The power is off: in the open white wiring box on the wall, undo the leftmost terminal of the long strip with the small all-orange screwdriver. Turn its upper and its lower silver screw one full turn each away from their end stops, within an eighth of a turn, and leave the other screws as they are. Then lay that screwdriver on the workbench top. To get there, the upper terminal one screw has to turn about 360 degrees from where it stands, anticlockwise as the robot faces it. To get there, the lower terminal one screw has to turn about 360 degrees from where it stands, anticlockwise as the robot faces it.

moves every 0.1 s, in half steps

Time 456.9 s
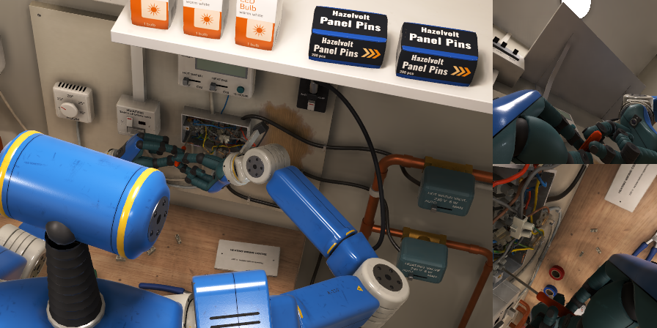C545 R485805549409501540501600500000t515537623i516556626m506545563e576791464 L484805555600500496500600501000t517463624i517445626m506455563e414810487

R503500510 L498500499t500501500i500499500
R503500508 L498500495t500503500i500497500
L499498497500500506500t500504500i500495500
L499496497503500514500t500505500i499493499m500501505
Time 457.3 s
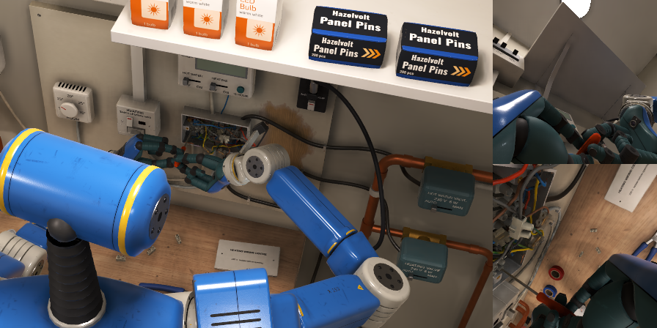C545 R485805549408501540501600500000t515537623i516556625m506545563e577791463 L483805554600501496499600500004t516467624i516442626m506455563e413813484

R501496507 L500494500506500524500i499495499m500501504e462502498
R501496507 L500492500506500533500t499500500m500501507
L499492502507500537500i499500500
L497492501508500538500m500499504
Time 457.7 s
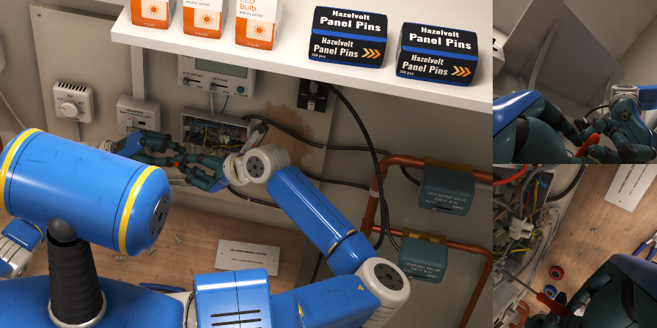C545 R485805549409501540501600500000t515537623i516556625m506545563e577791463 L484805554598518497482598504008t515470624i516437625m507456569e405813484

L500492500508498538500i500501500m500499503
R503496508 L502492501507498537500m500500502
L502492501507500537500m500500502
L502492501507500537500
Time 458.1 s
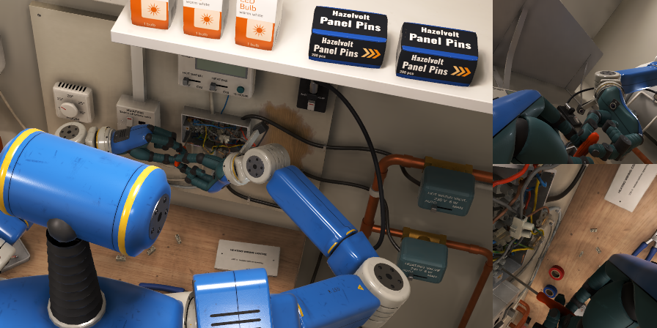C545 R485805549409501540501600500000t515537623i516556625m506545563e577791463 L484804554589545499455589509007t515469624i515438625m507456572e397810487

L504492501508500538500m500500502
R503496508 L504492501508500538500
L504492500507500537500e472452527
R504496506 L504492500507500537500
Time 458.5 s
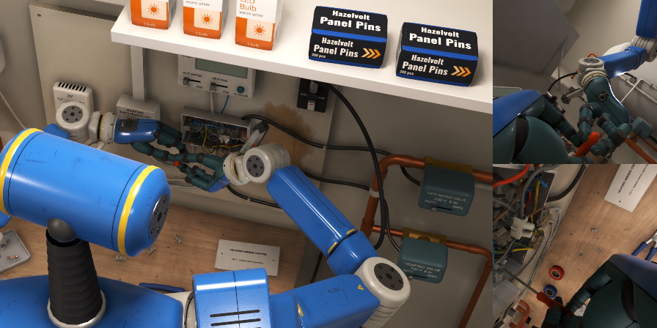C545 R485805549409501540501600500000t515537623i516556625m506545563e577791463 L484804554575566502434574514007t515469624i515438625m507456574e391803491

L504494500507500537500
L506494500507500537500
L504496500507500535500
L504494501507500531500
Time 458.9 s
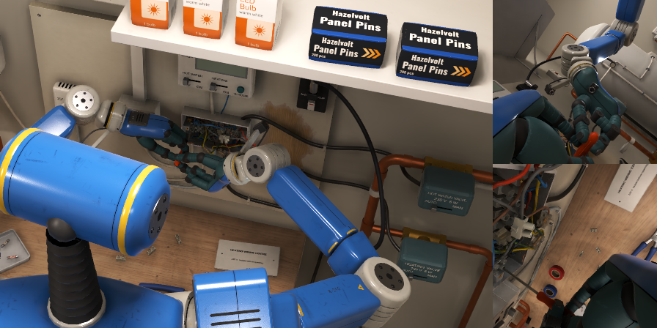C545 R485805549409501540501600500000t515537623i516556625m506545563e577791463 L484804554557582506418555517007t515469624i515438625m507456574e388793496

L502496501506500524500
L502496501502500516500
hold
hold
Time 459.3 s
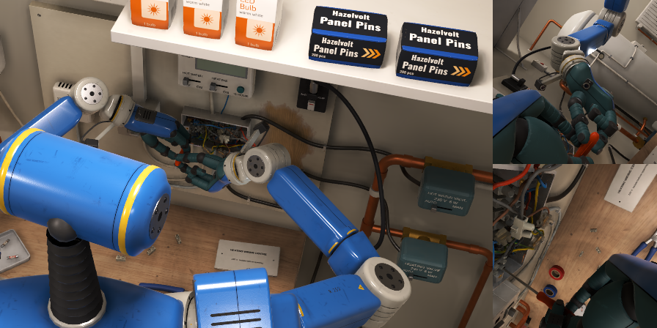C545 R486805549409501540501600500000t515537623i516556625m506545563e577791463 L484803554546588508412544518007t515469624i515438625m507456574e388788498

L499500502
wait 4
L499500502
hold
hold
hold
L502500501t500495500i500505500
hold
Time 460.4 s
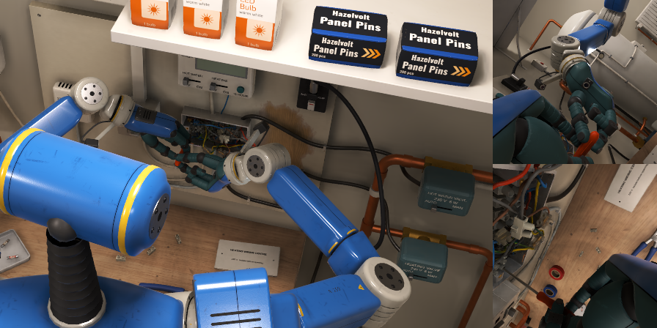C545 R486805549409501540501600500000t515537623i516556625m506545563e577791463 L484803554546588508412544518007t515469624i515438625m507456574e388788498

Lt500495500i501505500
Lt500495500i500504500
Lt500494498i501507498
Lt502481493i504519492m500500497
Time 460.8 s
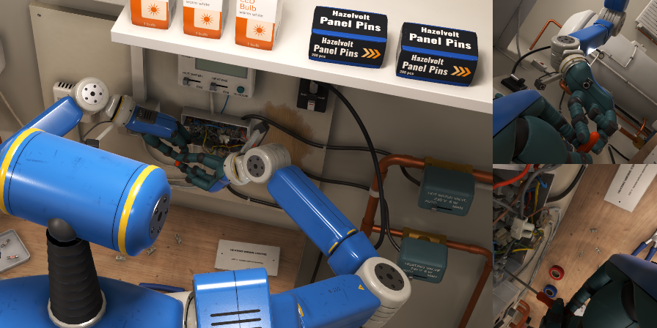C545 R486805549409501540501600500000t515537623i516556625m506545563e577791463 L485804554546588508412544518000t515464625i516442626m507456574e388788498

Lt504470485i506530484
Lt504467483i506533481m500500497
Lt504467483i505533481m500500497
Lm500500497
R503498508 Lm500500497
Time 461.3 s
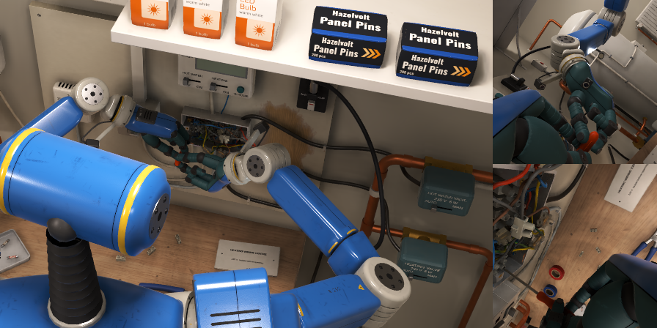C545 R486805549409501540501600500000t515537623i516556625m506545563e577791463 L485804554546588508412544518000t515462624i516444625m507456569e388788498

Lt505467483m500500497
hold
Lm500500497
hold
Lm500500497
hold
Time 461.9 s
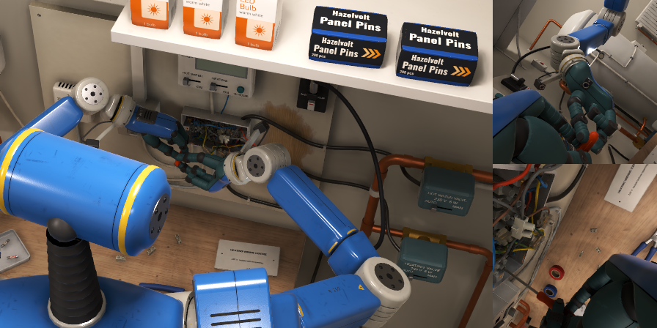C545 R486804549409501540501600500000t515537623i516556625m506545563e577791463 L485804554546588508412544518000t515462624i516444625m507456564e388788498

hold
R502498505t505516495i504481492 L500498504
R501498503t499500500i500499500 L501498509
R501498503t500498500i498502500 L500498511
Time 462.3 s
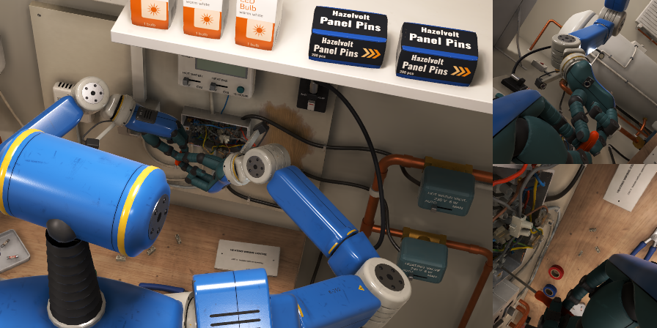C545 R486804549409501541501600500001t516535624i520557626m506545563e577791463 L485803554546588508412544518000t516462624i516444625m507456563e389788499

R503500503t498497499i494504499 L502500512
R500502500501500507500t500497499i498504499 L500502511501500498500
R498502499502498516500 L497500512499500493500
R497506501504498527500t500499500i499503500m500500502 L496502511497498486500
